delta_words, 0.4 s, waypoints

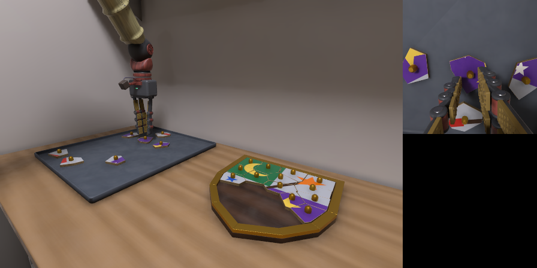R -207 211 755, 0 100 -1, -87 0 50, 24. Base. Camera 265, 0 29 96, 100 -1 0

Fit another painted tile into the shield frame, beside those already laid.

R down 18 away 2 B500500500
